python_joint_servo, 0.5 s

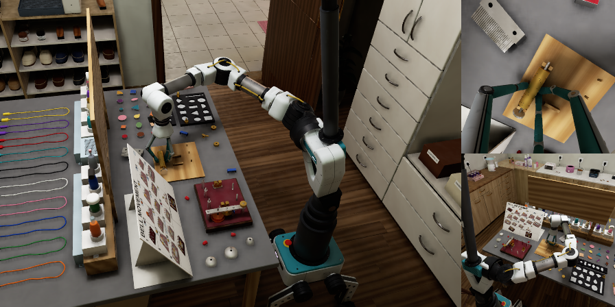R joints 120 55 -104 85 -81 90 29, 631 -304 29, 0 0 -100, -100 1 0, 15, tips 0 -30 199, 5 4 198, -4 4 199. Torso joints 173. Base. Camera 758 982 1228, -23 -71 -67, -96 26 6
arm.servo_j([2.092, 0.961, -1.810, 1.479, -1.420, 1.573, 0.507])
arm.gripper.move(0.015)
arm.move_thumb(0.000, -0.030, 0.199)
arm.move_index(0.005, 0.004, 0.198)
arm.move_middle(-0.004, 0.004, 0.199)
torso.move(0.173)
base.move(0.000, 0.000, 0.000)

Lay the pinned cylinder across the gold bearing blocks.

arm.servo_j([2.092, 0.960, -1.809, 1.479, -1.420, 1.574, 0.508])
arm.gripper.move(0.022)
arm.move_thumb(0.000, -0.009, 0.193)
arm.move_index(-0.019, -0.010, 0.186)
arm.move_middle(0.020, -0.011, 0.186)
